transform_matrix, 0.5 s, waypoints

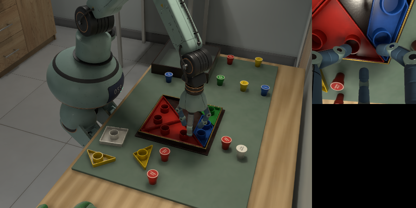R 449 -231 78, 0 0 -100, 93 -37 0, 45, tips 0 -31 146, 27 15 146, -27 15 146. Base. Camera 675 -1141 857, -29 75 -59, 93 37 0
matrix: 0.371 0.929 0.004 0.449 0.929 -0.371 -0.004 -0.231 -0.002 0.005 -1.000 0.078; gripper: 0.045; thumb: 0.000 -0.031 0.146; index: 0.027 0.015 0.146; middle: -0.027 0.015 0.146
base: 0.000 0.000 0.000

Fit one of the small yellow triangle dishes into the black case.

matrix: 0.406 0.914 0.000 0.289 0.914 -0.406 -0.003 -0.360 -0.003 0.001 -1.000 0.083; gripper: 0.046
